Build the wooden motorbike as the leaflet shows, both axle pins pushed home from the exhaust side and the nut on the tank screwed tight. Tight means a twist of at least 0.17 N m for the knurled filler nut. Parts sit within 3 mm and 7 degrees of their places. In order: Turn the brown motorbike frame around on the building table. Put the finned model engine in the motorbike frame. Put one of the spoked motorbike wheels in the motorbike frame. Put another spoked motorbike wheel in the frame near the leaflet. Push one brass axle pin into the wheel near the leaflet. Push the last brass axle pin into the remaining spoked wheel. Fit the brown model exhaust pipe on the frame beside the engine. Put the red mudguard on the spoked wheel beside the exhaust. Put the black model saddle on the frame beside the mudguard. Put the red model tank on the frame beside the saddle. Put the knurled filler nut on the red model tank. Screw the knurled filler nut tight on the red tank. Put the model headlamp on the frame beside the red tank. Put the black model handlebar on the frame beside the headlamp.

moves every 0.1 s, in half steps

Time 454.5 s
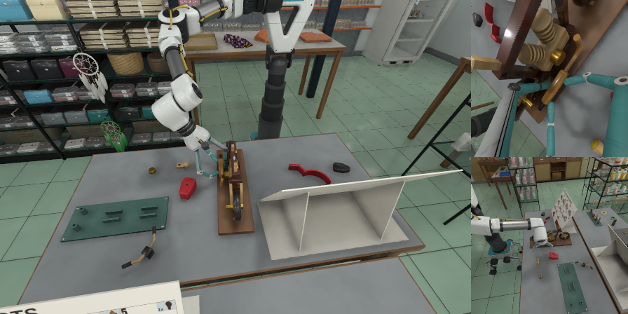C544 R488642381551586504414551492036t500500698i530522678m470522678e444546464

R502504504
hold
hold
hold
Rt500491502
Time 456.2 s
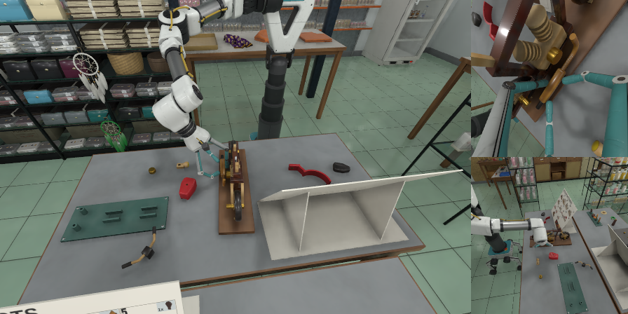C544 R488643381551586504414551492040t500490698i530517678m470517678e444546464

R501496502t500500502
Rt500502501
hold
R502486504
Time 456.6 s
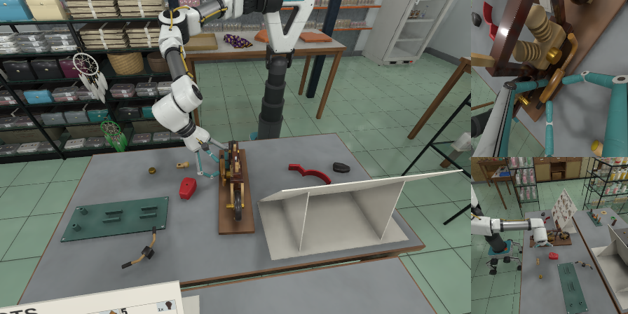C544 R488643381551586504414551492040t500491699i530517678m470517678e444546464

R499468503t500502500
R492454502t500502500
R480448502t500503500
R469444501t500502500
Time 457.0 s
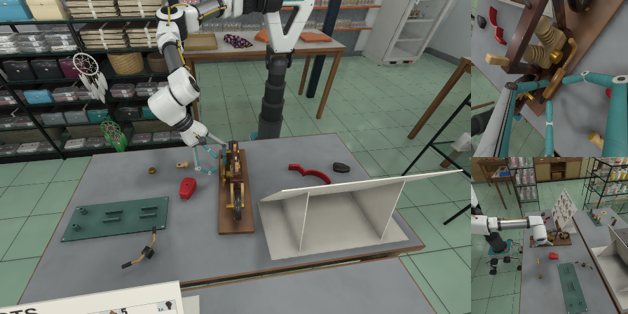C544 R486636381551586504414551492038t500493700i530517678m470517678e442544465

R463432499t500499500e494472501
R458410498
R457386500t500498500
R464392501
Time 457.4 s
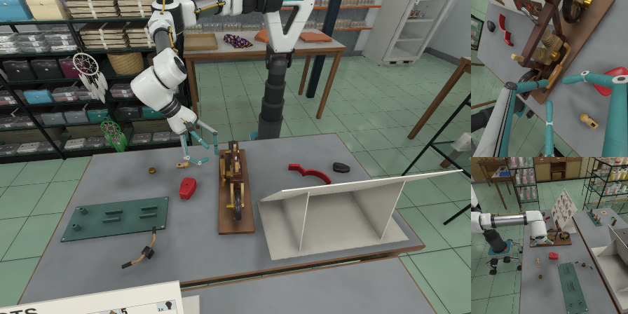C544 R479621380551586504414551492039t500492700i530517678m470517678e439538467

R479426502
R492466502
hold
hold
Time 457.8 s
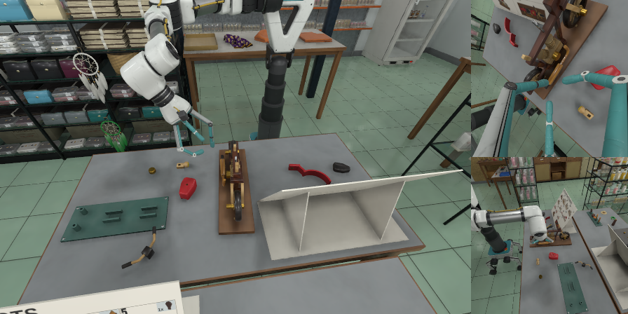C544 R476615380551586504414551493039t500491700i530517678m470517678e438535468

hold
Rt500499500
Rt500487504i507504507m493504507
Rt500459507i523513518m477513518
Rt500433503i539523520m461523520
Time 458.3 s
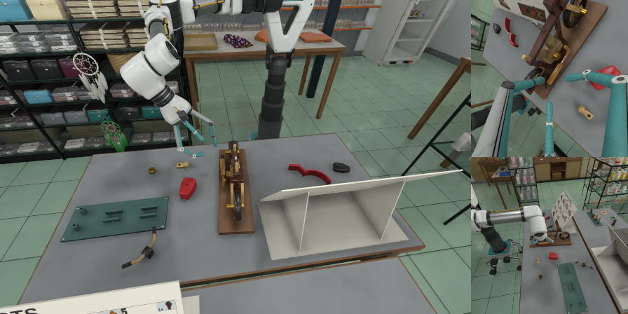C544 R476615380551586504414551492054t500482703i535520683m465520684e438535468

Rt500433496i535520513m465521513
Rt500457493i527515503m473516503
Ri514508500
Rt500496498m494503499
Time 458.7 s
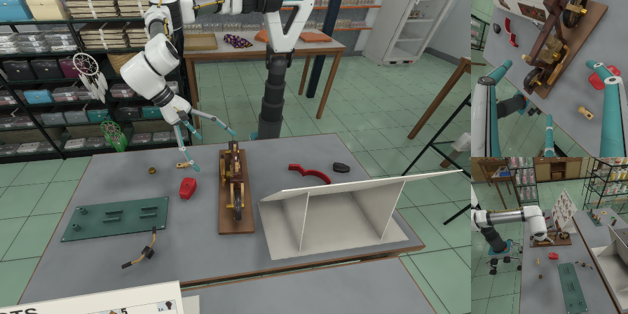C544 R476615380551586504414551492174t500405701i580546700m419547700e438535468

Ri501501500
R507492505498496501500t500503500i497498500m502499500
R531462511480474502500t500508500i492495500m507496500
R557430517462450505500t500512500i490494500m510495500
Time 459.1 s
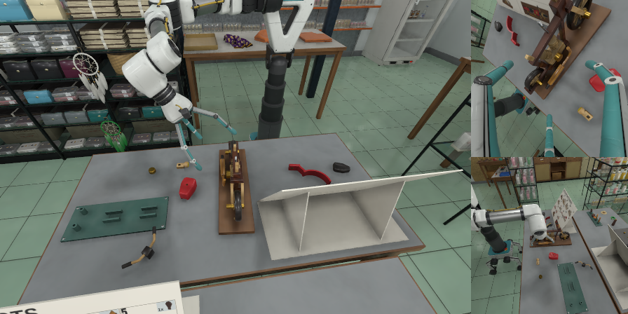C544 R479613380550586504415550484166t500410700i577544700m422545700e438535469

R576418523443428508500t500511500i491495500m509495500
R578430526433416511500t500511500i491495500m509495500
R574450524432410514500t500511500i491495500m509495500e473488535
R571464523432408517500t500511499i491495499m509495499
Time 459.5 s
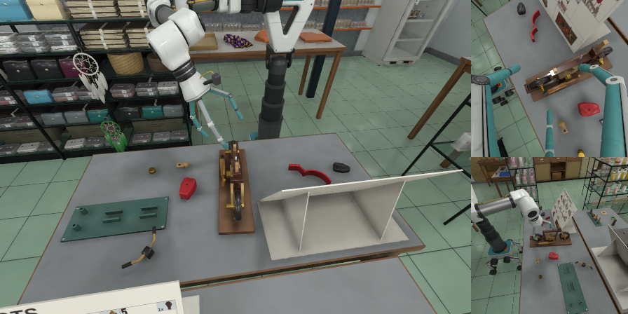C544 R491602383545589494433529432137t500426700i565537700m435538700e432532476

R569472522434406520500t500511500i491495500m509495500
R569478522435406524500t500512500i490494500m509494500
R566482521437406527500t500513500i490494500m510494500
R566486521439408531500t500512500i490494500m510494500
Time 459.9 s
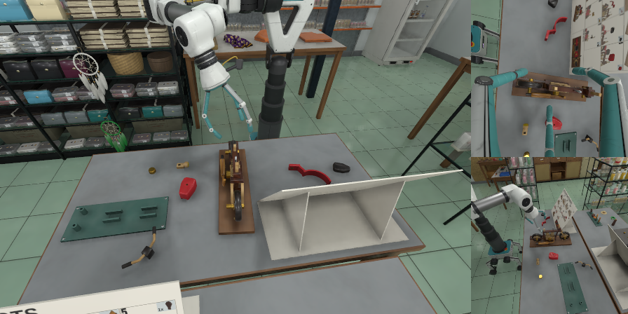C544 R501599385538591482478490403106t500443699i552530700m447531700e430532479

R566490521441408534500t500512500i490494500m510494500e495500507
R564494522443408538500t500512500i490494500m510494500e497500504
R564496522445408541500t500512500i490494500m510494500e503500496
R563498520447408545500t500505500i490494500m510494500e505504493
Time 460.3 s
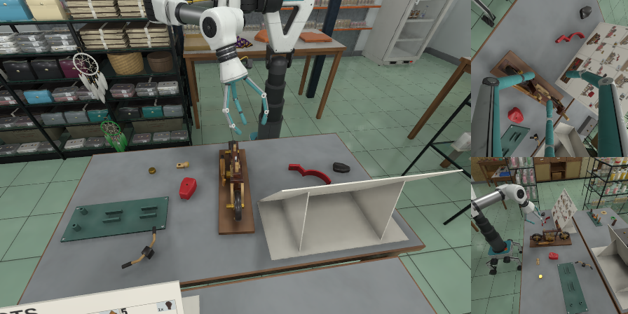C544 R511598387531591471534461415076t500458700i539523700m460523700e429532479

R565500519449408548500t500505500i496498500m504498500e506504490
R563504520450410550500i495498500m505498500
R565506519452410553500t500504499i495497499m505497499
R564508522455412556500t500511498i485491497m515491497
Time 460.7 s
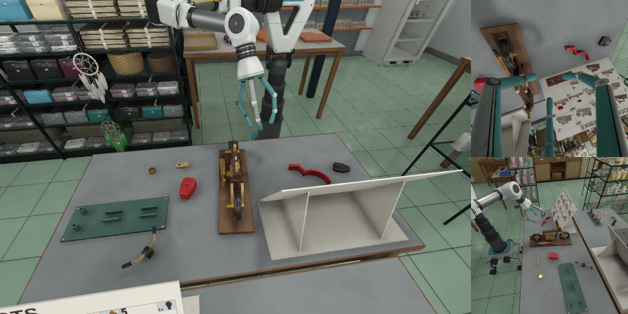C544 R519599389524589460577458452065t500462699i533520699m466520699e432533476

R566512521458412561500t500502500i498498500m502498500
R565514519460412565500t500496501i504502501m496502501
R566520521464414567500e541506453
R565522519465414569500e546502450
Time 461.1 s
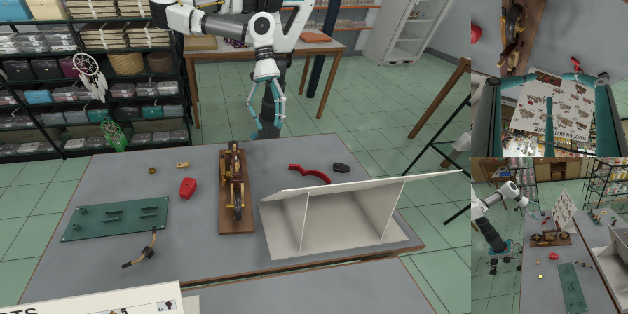C544 R530602392514585448599491511063t500462699i532518699m467519699e437534469

R566526521468416572500i501501500
R566530521470416575500
R568536520474418578500
R568544520475420580500
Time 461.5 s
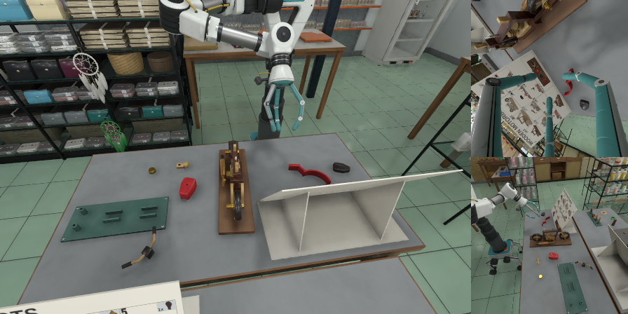C544 R541607394505579439577536553064t500461699i533519699m467519699e448535459

R570558521478422582500e595504433
R573572522481424583500e609508432
R575594521485430577500e618518436
R570612517488442566500e618534445
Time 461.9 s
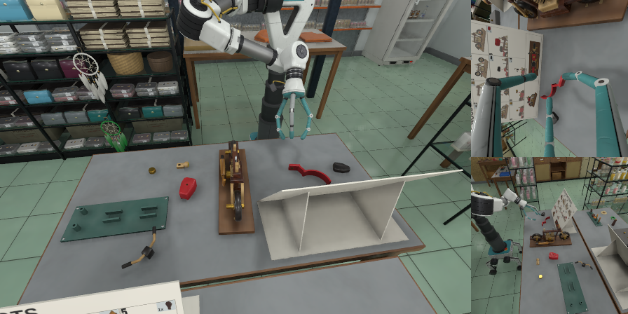C544 R551617396498574432531565570064t500461699i533519699m467519699e466536447

R551610502492460545500e587552467
R531592486495478525500e546566489
R512556484e509556504
hold
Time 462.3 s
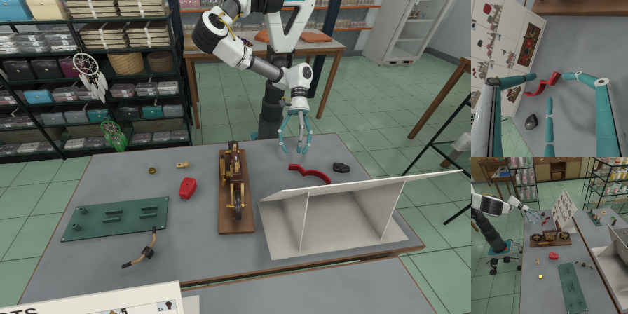C544 R557634395496571430504571571064t500461699i533519699m467519699e477545443

R502504499
R501500502500500500500
hold
R501498502
R500508491
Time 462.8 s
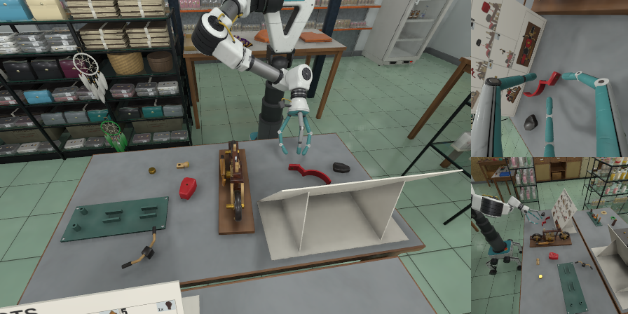C544 R557635394496571430504571571064t500461699i533519699m467519699e477547443

R497526474
R497542461
R498546458
R501538463498498501500
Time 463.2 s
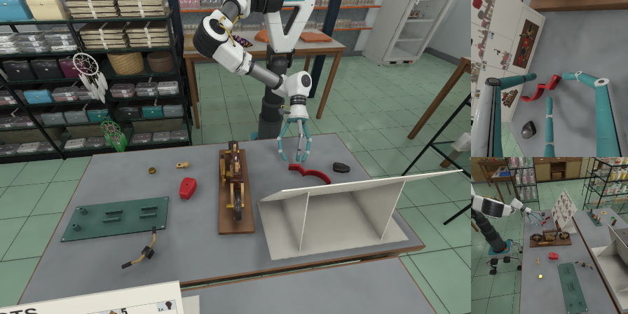C544 R556641389496571430505570571064t500461699i533519699m467519699e478549444

R501528472
R499518482
hold
R501500497500500500500
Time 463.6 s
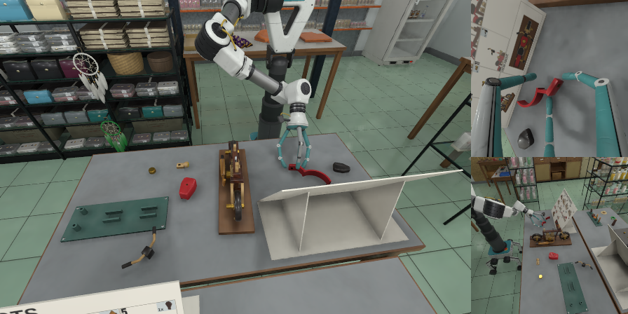C544 R556645385496571429504571570064t500461699i533519699m467519699e479551444

hold
hold
hold
Ri490494500m510494500
Ri488493500m512493500
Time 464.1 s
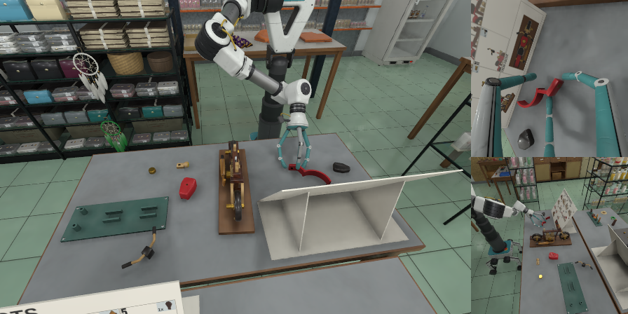C544 R556645385496571429504571571064t500461699i533519699m467519699e479551444

hold
Ri493497500m507497500
Ri490497499m511496499
Ri486496498m516496498
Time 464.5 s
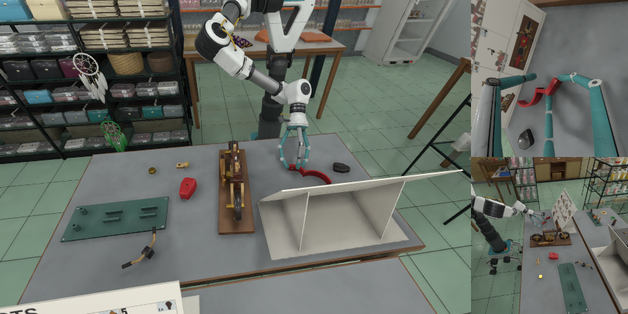C544 R556645385496571429504571571050t500461699i525512701m475512701e479551444

Ri482496496m519495496
Ri479497495m521496495
Ri477498494m522498494
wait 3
R501498502
hold
R501500502
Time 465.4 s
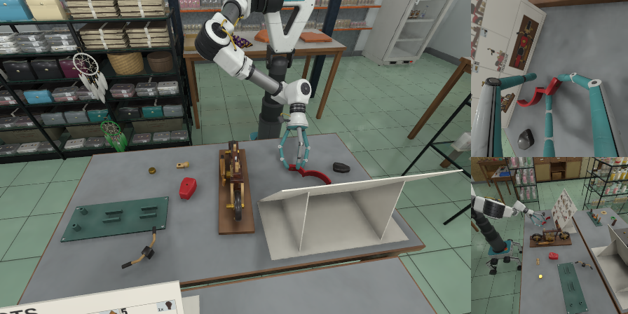C544 R556645385496571429504571571050t500461699i525512701m476512701e479551444

hold
R501498502
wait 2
R501476502
R499452503502502499500
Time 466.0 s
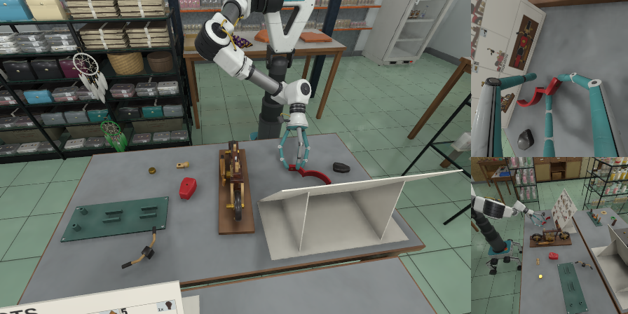C544 R556645385496571429504571571050t500461699i525512701m476512701e479551444

R496416500504506495500
R488390499509514491500e467434502
R479366495519530481500e455414506
R470354491529548469500
